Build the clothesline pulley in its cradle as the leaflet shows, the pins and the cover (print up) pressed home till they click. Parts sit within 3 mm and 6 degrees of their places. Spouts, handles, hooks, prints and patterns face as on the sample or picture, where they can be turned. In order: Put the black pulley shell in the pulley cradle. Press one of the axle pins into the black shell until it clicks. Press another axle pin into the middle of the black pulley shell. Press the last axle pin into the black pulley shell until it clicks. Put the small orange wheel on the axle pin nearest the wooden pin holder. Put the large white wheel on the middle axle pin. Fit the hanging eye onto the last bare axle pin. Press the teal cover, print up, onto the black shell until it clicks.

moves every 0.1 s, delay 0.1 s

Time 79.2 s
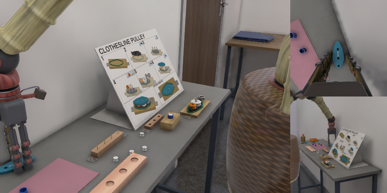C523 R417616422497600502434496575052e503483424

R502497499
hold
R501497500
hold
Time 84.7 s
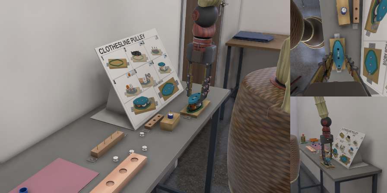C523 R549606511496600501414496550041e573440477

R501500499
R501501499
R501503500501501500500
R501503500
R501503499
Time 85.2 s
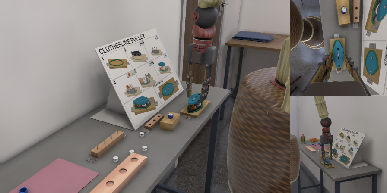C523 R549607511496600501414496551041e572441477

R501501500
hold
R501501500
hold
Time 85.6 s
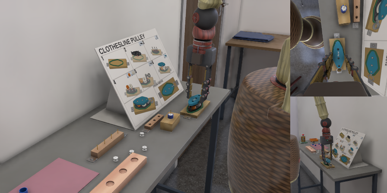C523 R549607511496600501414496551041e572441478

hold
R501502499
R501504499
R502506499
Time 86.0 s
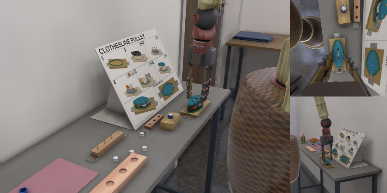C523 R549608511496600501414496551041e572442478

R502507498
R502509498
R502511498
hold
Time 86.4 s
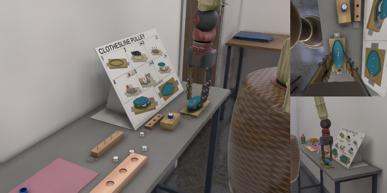C523 R549609511496600503414495551041e571442479

R502512498
hold
hold
R501505498499500500513
R501499499
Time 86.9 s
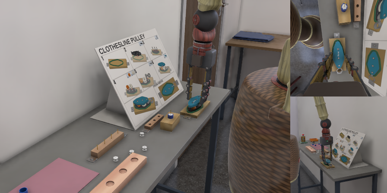C523 R549609511496600502414496551041e571443479

R501498499
hold
hold
hold
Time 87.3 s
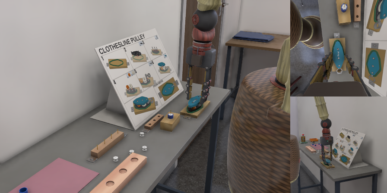C523 R549609511496600501414496551045e572442479

R501498500
hold
hold
R501495500
R501491500500500500526
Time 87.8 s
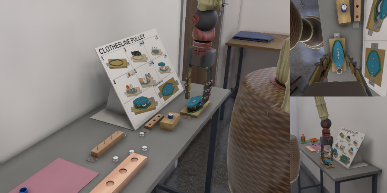C523 R549609511496600501414496551055e572442479

R501486499
R501482499
R501477500
R501475500
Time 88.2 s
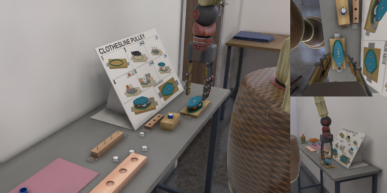C523 R549603511496600501414496551055e574438475

R501474500
R501475500
R501477500
R501480499
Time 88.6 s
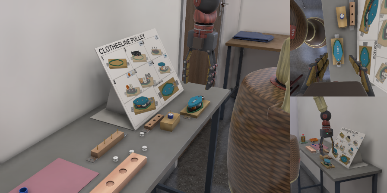C523 R549593511496600502414496551080e578432468

R500484500
R501489500
hold
R501498500
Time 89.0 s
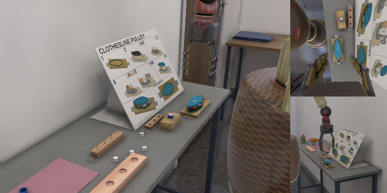C523 R549586511496600501414496551081e581428464

hold
hold
hold
hold
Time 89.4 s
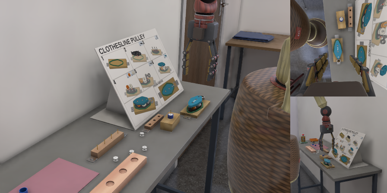C523 R549586511496600501414496551081e581428464

hold
hold
hold
hold
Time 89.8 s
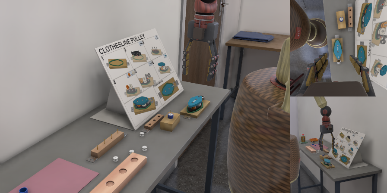C523 R549586511496600501414496551081e581428464

hold
hold
hold
hold
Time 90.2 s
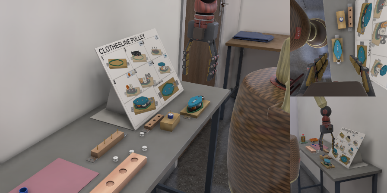C523 R549586511496600501414496551081e581428464

done
